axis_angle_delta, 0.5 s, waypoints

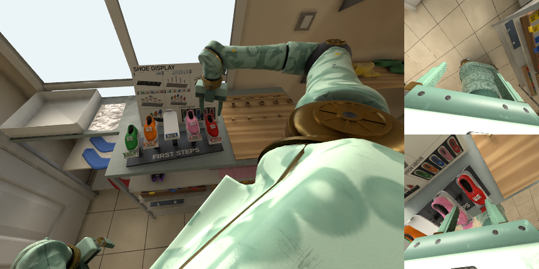R 383 -444 1008, 0 -1 -100, -90 -43 0, 60. L 376 166 768, 0 0 -100, 0 -100 0, 110. Base. Head -50 49. Camera 103 -60 1409, 42 -50 -76, -76 -65 0

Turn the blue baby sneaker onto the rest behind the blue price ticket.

right position: -8.9 -7.2 -2.1; rotation: 0.01 0.02 -1.00 34.6
left position: 0.0 0.0 0.0
base: 0.0 0.0 0.0
